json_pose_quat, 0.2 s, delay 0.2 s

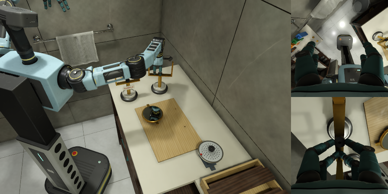R 526 -491 147, 0 0 -100, -97 -26 0, 19, tips 18 -17 129, 19 18 130, -19 3 131, -19 -6 130. L 491 148 514, 0 0 -100, 0 -100 0, 112, tips 19 66 131, 19 -66 131, -19 -66 131, -19 66 131. Base. Camera -524 -781 986, 67 24 -70, 33 -94 -1
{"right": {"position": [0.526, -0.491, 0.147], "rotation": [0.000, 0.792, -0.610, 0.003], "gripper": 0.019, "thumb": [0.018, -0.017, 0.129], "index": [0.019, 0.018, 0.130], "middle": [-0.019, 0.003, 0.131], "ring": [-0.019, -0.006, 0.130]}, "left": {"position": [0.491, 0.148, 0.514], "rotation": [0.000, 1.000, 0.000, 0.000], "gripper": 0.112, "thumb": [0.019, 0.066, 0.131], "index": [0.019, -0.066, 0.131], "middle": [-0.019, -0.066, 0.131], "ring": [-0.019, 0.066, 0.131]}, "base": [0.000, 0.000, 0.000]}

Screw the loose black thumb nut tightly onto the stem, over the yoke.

{"right": {"position": [0.524, -0.493, 0.148], "rotation": [-0.002, 0.834, -0.552, -0.001], "gripper": 0.032, "thumb": [0.018, -0.026, 0.130], "index": [0.019, 0.027, 0.130], "middle": [-0.019, 0.016, 0.131], "ring": [-0.019, -0.018, 0.131]}, "left": {"position": [0.492, 0.147, 0.514], "rotation": [0.000, 1.000, 0.000, -0.001]}}
